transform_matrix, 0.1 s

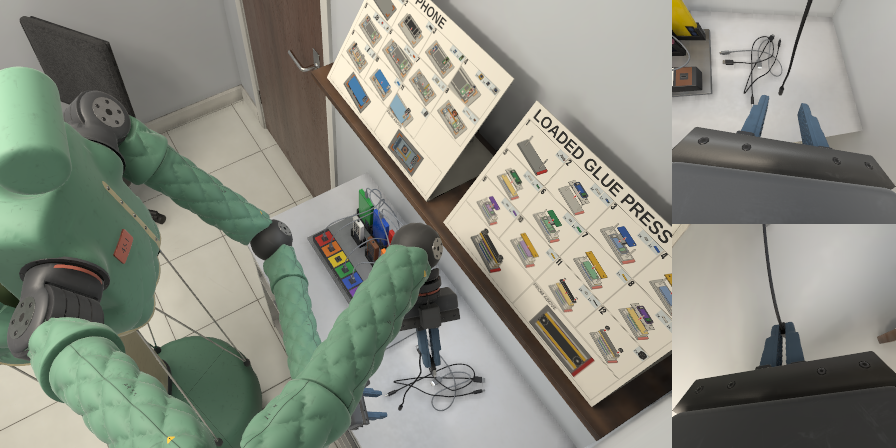R 752 -359 621, 8 -70 -71, 99 11 0, 7. L 675 -324 219, 70 8 -71, 11 -99 0, 42. Base. Camera 578 -699 1625, 3 54 -84, 100 -9 -3
right matrix: -0.076 0.994 0.076 0.752 0.701 0.108 -0.705 -0.359 -0.709 0.000 -0.705 0.621; gripper: 0.007
left matrix: 0.702 0.112 0.703 0.675 0.077 -0.994 0.081 -0.324 0.708 -0.002 -0.706 0.219; gripper: 0.042
base: 0.000 0.000 0.000

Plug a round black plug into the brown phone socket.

right matrix: -0.076 0.994 0.076 0.752 0.702 0.108 -0.704 -0.359 -0.708 0.000 -0.706 0.622; gripper: 0.000
left matrix: 0.702 0.112 0.703 0.675 0.077 -0.994 0.081 -0.324 0.708 -0.002 -0.707 0.220
